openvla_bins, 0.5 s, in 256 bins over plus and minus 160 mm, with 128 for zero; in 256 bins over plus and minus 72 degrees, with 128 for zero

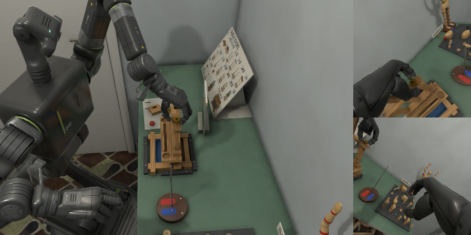R -178 243 765, 42 60 68, 89 -40 -20, 46, tips 15 16 124, 24 77 125, 6 77 125, -10 40 66, -21 39 59. L -3 5 1023, 2 71 71, -99 -10 12, 31, tips 15 -24 124, 24 -70 125, 6 -70 126, -10 -41 66, -22 -39 59. Base. Camera 1021, 0 -71 -71

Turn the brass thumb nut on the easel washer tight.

129 128 128 128 128 128 121 128 128 128 128 128 128 128 128 128 128 128 128 128 128 128 130 128 128 126 56 56 82 128 128 128 128 128 128 128 128 128 128 128 128 128 128 128 128 128 128
